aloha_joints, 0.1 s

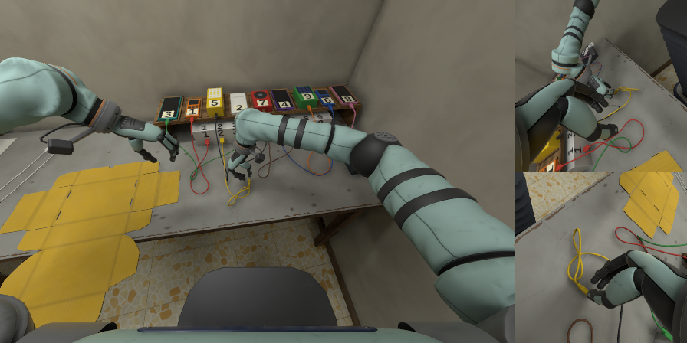R joints 79 21 -70 77 110 -90 2, 457 41 54, -1 -38 -92, -7 92 -38, 8, tips 13 28 104, 20 49 105, 5 49 105. L joints 66 92 -52 121 139 -67 -16, 398 232 218, 0 0 -100, -26 97 0, 30, tips 12 -18 104, 20 -60 105, 5 -61 105. Torso joints 268. Base. Head 0 48. Camera 123 2 536, 59 0 -81, 0 -100 0
[1.152, 1.606, -0.912, 2.115, 2.418, -1.171, -0.281, 0.37, 0.012, -0.018, 0.104, 0.020, -0.060, 0.105, 0.005, -0.061, 0.105, 1.387, 0.362, -1.221, 1.343, 1.919, -1.571, 0.043, 0.10, 0.013, 0.028, 0.104, 0.020, 0.049, 0.105, 0.005, 0.049, 0.105, 0.268, 0.000, 0.000, 0.000, -0.001, 0.839]

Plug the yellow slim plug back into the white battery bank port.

[1.152, 1.605, -0.912, 2.115, 2.418, -1.171, -0.280, 0.37, 0.013, -0.018, 0.104, 0.020, -0.060, 0.105, 0.005, -0.061, 0.105, 1.426, 0.309, -1.281, 1.287, 1.930, -1.622, 0.131, 0.10, 0.013, 0.029, 0.104, 0.020, 0.048, 0.105, 0.005, 0.048, 0.105, 0.268, 0.000, 0.000, 0.000, -0.001, 0.838]
